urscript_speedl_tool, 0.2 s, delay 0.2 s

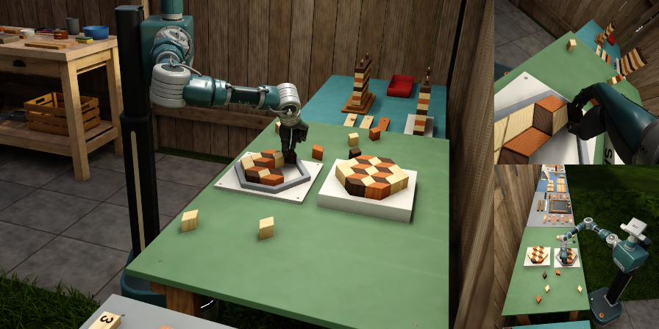R 134 592 1415, -2 100 0, 36 1 93, 30, tips 15 25 124, 24 69 126, 7 70 125, -10 43 56, -22 42 51. Base. Camera 650, 1 41 91, 100 -1 0

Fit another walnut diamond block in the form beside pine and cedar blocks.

speedl(in_tool([0.003, 0.002, 0.007, 0.00, 0.00, 0.00]), a=5)
rq_move(214)
set_thumb([0.000, 0.000, 0.000])
set_index([0.000, 0.000, 0.000])
set_middle([0.000, 0.000, 0.000])
set_ring([0.000, 0.000, 0.000])
set_little([0.000, 0.000, 0.000])
set_base([0.000, 0.000, 0.00])
